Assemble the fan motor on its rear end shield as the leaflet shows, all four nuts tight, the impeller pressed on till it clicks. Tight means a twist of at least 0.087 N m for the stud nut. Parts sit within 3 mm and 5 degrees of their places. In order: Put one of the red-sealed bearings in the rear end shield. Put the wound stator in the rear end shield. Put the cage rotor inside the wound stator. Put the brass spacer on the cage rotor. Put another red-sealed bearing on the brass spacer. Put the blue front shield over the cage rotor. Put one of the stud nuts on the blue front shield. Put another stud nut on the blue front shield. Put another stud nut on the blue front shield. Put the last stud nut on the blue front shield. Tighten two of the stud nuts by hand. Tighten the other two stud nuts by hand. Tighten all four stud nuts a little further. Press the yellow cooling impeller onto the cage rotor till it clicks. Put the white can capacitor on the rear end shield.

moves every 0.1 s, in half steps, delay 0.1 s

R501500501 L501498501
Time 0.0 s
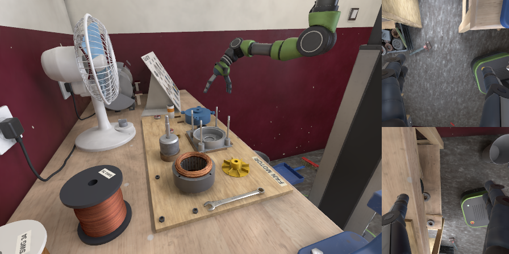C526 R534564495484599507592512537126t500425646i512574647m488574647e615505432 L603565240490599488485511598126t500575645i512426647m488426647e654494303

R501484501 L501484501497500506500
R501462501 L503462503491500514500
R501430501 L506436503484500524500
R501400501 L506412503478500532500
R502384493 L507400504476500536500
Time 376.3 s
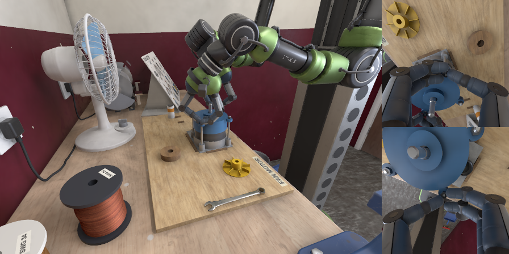C526 R521553394503600496426505567001t500488629i512509631m488504630e568517466 L505553364495600501401495515001t500512629i512496630m488491631e607520378

R506500497500592500500t500504498i500498498m500498499 L497500503499592501500t500489493i500507496m500508495
R507500496500628500500t500505497i500497498m500497498 L494498503500628500500t500480483i500514489m500515489
R507498496500640500500 L494498506501642501500t500477479i500518486m500519486
R504498496499644501500t500503499 L496496504501646501500t500480482i500513490
R503498494497630503500t500502500i500498499 L497494506503630503500t500483488i500509494m500515491
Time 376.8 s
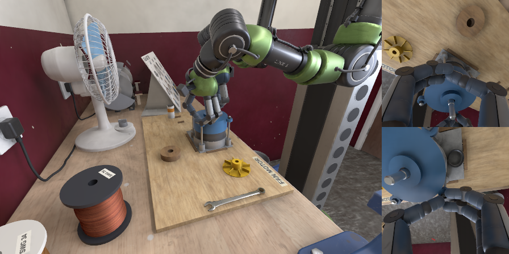C526 R521553393501600496490504599000t500490628i512508631m488502629e576520473 L504554365498600503437496577000t500508626i512504625m488492629e600518374

R501498499497548503500t500501500i500500499m500500501 L499494501503548500500t500494497i500502499m500506498
R501498504499456501500t500499500i500501500m500501501 L502494496503456500500t500501501i500497501m500499501
R500498508499388501500t500498500i500502500m500503501 L504496493500388500500t500502500i500496500m500498500
R500498508499360501500m500503500 L506498494500360500500t500500499
R497500506497352500500 L509498497500352500500t500498499
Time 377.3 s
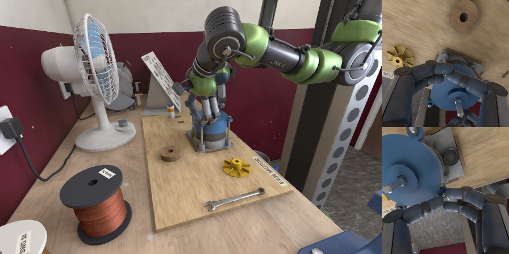C526 R522553394500600496489504599001t500489628i512509631m488503630e579521474 L504554364497600503435496576000t500510627i512501626m488491630e596517373

R496498504499358499500t500499501i500495499m500500501 L508498500500360503500t500504503i500496504m500504500
R497496503497402497500t500502499i500496498m500498499 L507498502498404504500m500504501
R499496501500458497500m500497499 L503498503498460504500t500498500i500499502m500503499
R503498500500532497500t500503499i500497498 L500500503500534503500t500486490i500509494m500511492
R506498497501592499500m500498499 L497498503500592500500t500478481i500516488m500517487
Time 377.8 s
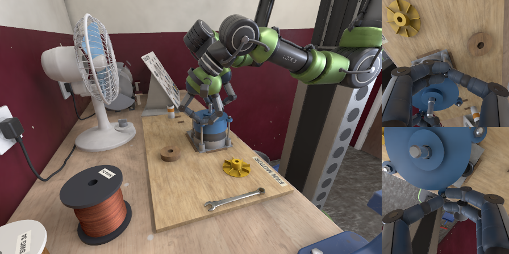C526 R521553394503600496426505568000t500489628i512508631m488503630e568517466 L505554364495600501401495515000t500511628i512498629m488492631e608520378

R507498496500628500500 L494498503500628500500t500483486i500512491m500515488
R507498496499642501500i500497498 L496496504500642500500t500486490i500507495m500514490
R506498494499644501500t500502500i500496498m500499500 L497496503501646501500t500485489i500508495m500516488
R503498494497628503500t500502499i500497498 L497496503503632503500t500484487i500508494
R500498497497548503500t500501500i500499499 L499496499504550502500t500488492i500503498m500512492
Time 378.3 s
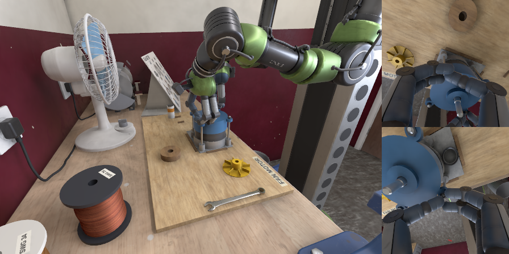C526 R522553393500600496512504599000t500490628i512508631m488502629e579521474 L504554365498600503454496589000t500507625i512504625m488492630e596517373

R500500503499456501500t500499500i500501500m500501500 L500496494503456500500t500497499i500494502m500504497
R501500507500388500500t500498500i500502500m500503500 L504496493500388500500t500503504i500487505m500498500
R498500507500360500500 L507498493500360500500t500504505i500487505m500497501
R497498506497350500500m500502500 L509498495500352500500t500505505m500497500
R494498503497358500500t500498501i500495499m500501501 L509500497501360501500t500500503i500502501m500500499
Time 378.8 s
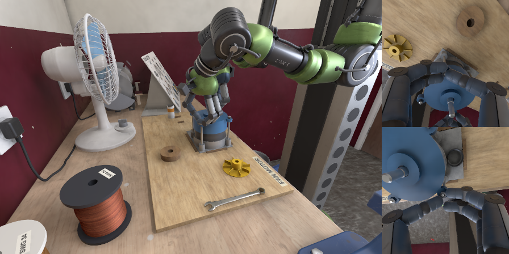C526 R522553394501600496468504595002t500488628i512510632m488504629e576520473 L505553365497600502420496560001t500510628i512492630m488490631e600518374

R497496503499402499500t500502500i500496498m500499500 L506500500500404503500t500498499i500503499m500503498
R501496501499458499500 L503498500498460504500t500496497
R506498500500534497500t500503498i500497497m500498499 L501500501499534501500i500502499m500504499
R507500499500592500500t500502500i500497498m500498500 L497500503499592501500t500497499m500505499
R507498496500628500500t500501500i500496498 L496500504500628500500m500504499
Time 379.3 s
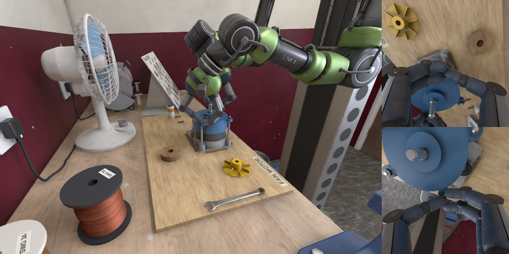C526 R521553394503600496435505576000t500489628i512508631m488503629e568518466 L505553364496600501404496527000t500509628i512494629m488491631e607520378

R506498494500642500500t500501500 L494500506501642501500t500498499m500504498
R504498493499646501500 L496500507501646501500t500497499m500505498
R502498493497630503500 L496500507503632500500i500501500m500504498
R503498497497548503500t500501500i500498498m500502500 L500500503503550500500t500499500m500502500
R501500504497456503500t500500501i500501499m500506501 L503502500503456500500t500501500i500499500m500499500
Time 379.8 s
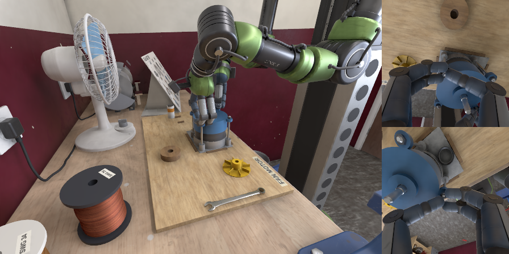C526 R522553393499600496527504596000t500490628i512508631m488502629e580521475 L504553365498600504469496595000t500509628i512495629m488490631e593516372

R501500507499388501500t500499502i500502499m500508501 L506502497500386500500t500502500i500498500m500499500
R498500507500360500500i500502499m500507501 L509502497500360500500
R497498506499352499500t500499502i500502500 L510500499500352500500i500498500m500499500
R494496506497358497500 L508500500500358503500
R496496504497398497500 L504498502500398506500
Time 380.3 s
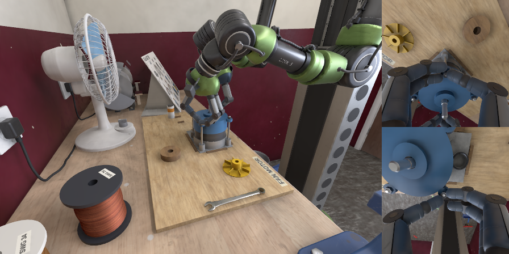C526 R521553394502600497448504585005t500488630i512510631m488510631e573519470 L505554364497600502409497542002t500511628i512494629m488489631e603519375

hold
hold
hold
Rt500500499 L503498503500498500500
hold
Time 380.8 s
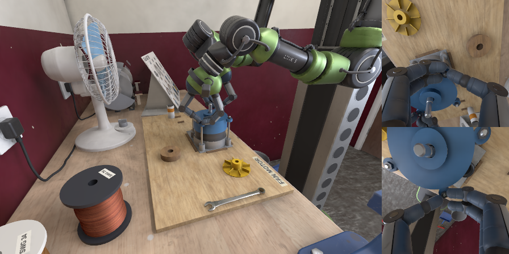C526 R521553394504600496422505563005t500488630i512511631m488510631e567517465 L505554364494600500401494510003t500511628i512493629m488489631e608521378

Rt500500499
hold
Rt500505500i500495500m500495500 L503498500500502500500t500502501i500503501m500506499
R501500501500504500500 L503498500500504500500
R503500500500532500500t500503500i500495500m500495500 L501500501499532499500
R504500499500576500500t500504497i500495497m500497498 L499500501499576499500t500496498i500502498m500503497
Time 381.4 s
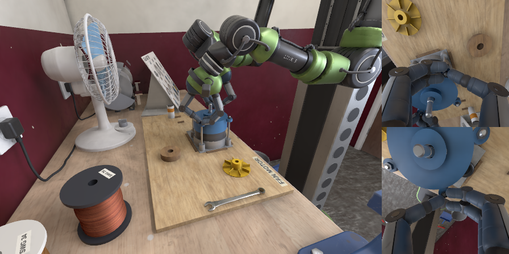C526 R521553394504600496424505564000t500491630i512510632m488507631e567517465 L506554364495600501401495511002t500512629i512495630m488492631e608521378

R506502497500616500500t500515488i500487491m500490493 L493500501500616500500t500491495i500504497m500506496
R506502494500638500500t500522478i500480484m500484486 L491498503501636501500t500494497i500502498m500503497
R506502494499644501500t500524476i500478483m500484487 L493498504501644501500t500497500m500502499
R503500494499646501500t500525476i500476482m500487490 L496498507501646501500m500503498
R501498499497594503500t500514490i500486493m500494496 L498498504503594500500t500499500m500502499
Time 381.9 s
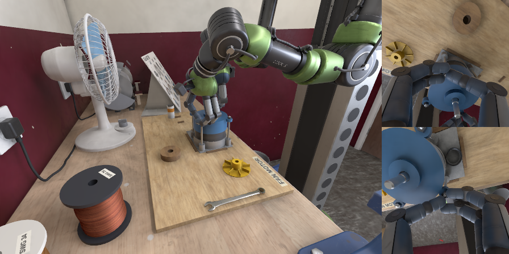C526 R522553393500600496501504600000t500492628i512510631m488498625e577520473 L504554365497600503445496584000t500509627i512498628m488492631e598518374

R501500504496502501500t500500501i500499501m500502501 L501498501503500500500t500500499m500501500
R503500509497418500500t500498500i500501500m500504500 L503498497501416499500t500502500i500498500m500499500
R501500510500372500500t500497500i500502500m500505500 L507500496500370500500t500502500
R498500510500354500500t500498500m500503500 L509500497500356500500t500501500
R496498507497350500500 L508500500499352501500
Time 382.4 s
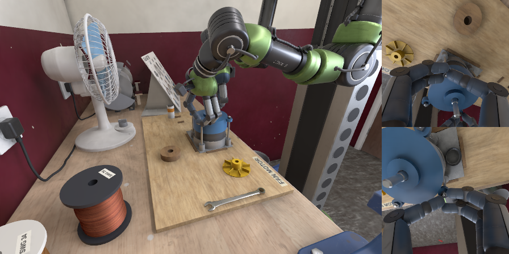C526 R522553394501600497478503598000t500490628i512511631m488501626e578520474 L505554364497600503427496568000t500511627i512496628m488491631e598518373

R496498504497376497500t500498502i500494500m500502505 L507498502500380503500t500499500i500500501m500503498
Rt500499501i500494499
R501498499500498497500t500499501 L501498501500498503500
R506498497499566499500t500505497i500496497m500498499 L497498503499566501500
R507500496500612500500t500508495i500495496m500496496 L496498504499612501500t500499500m500503499
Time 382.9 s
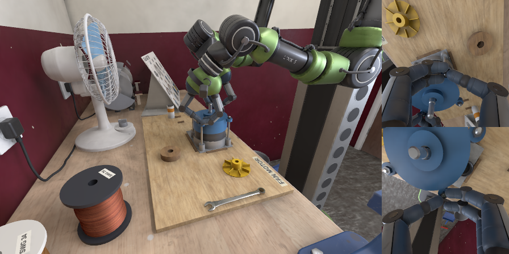C526 R521553394503600497430505571001t500488629i512508631m488504631e568517466 L505554364495600501402495520000t500511627i512496629m488492630e608520378

R507498496500636500500t500507496i500495497m500496497 L494498503500636500500
R506498494499644501500t500502500i500497498m500499500 L494498506501644501500
R503498494499646501500i500496498 L494498506503646500500
R502498496497594503500t500501500i500498499 L497498506503594500500m500501499
R501498501496500501500t500500499i500500499m500500499 L501498501503502500500t500501500m500500499
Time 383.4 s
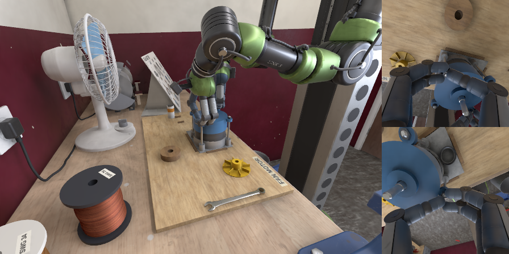C526 R522553393500600497521503598000t500491628i512508631m488502629e579521475 L504554365498600504463496593000t500510627i512496629m488492631e595517372

R501500507499416501500t500499500i500502500m500501499 L504500499500416500500i500499500m500499500
R500500508499372501500t500498500m500502499 L507500496500370500500
R498498507499356501500 L509498497500356500500
R496498507499350499500t500499500 L508498500501352501500
R496496504497376497500t500503502i500499499m500501502 L506498500500380503500t500502501i500499501m500501499
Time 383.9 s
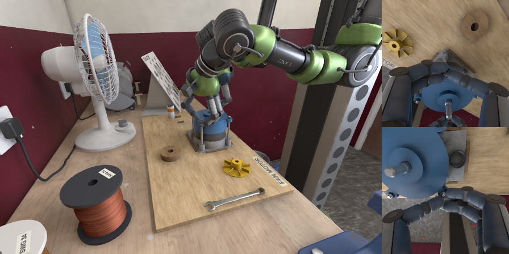C526 R522554394501600496458504590001t500489628i512510631m488503628e575520472 L505554364497600503414496551001t500512627i512495629m488491631e602519375

Rt500503502 L504498502498430504500t500499500i500501500m500503498
R501498499499498499500t500498501m500502502 L501498501497498503500
R504500499500566500500t500500498i500497498m500499499 L499498501499566501500
R506500497501614499500t500502498i500495498m500497499 L494498503500614500500
R507500496500636500500 L493498504500636500500i500501500
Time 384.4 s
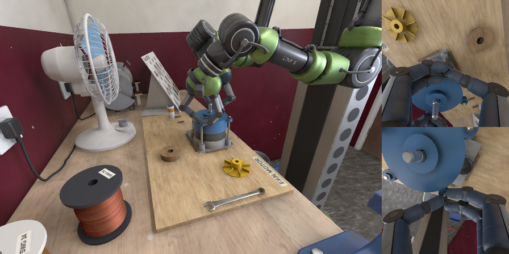C526 R521553394502600496442505581000t500489628i512510630m488504630e570518467 L505554364496600501406496535001t500511628i512496629m488492630e607520377

R506498494499644501500t500504499 L494498506501644501500t500499500
R504500493499646501500i500495498m500498499 L494498506501648501500
R500500494496594501500t500502499i500498499m500499499 L496496504503596500500m500501500
R500500500496500501500t500500499i500501500m500501500 L499498501503502500500t500501500m500499500
R500500506499416501500t500498500i500502500m500503500 L504498499501416499500i500499500
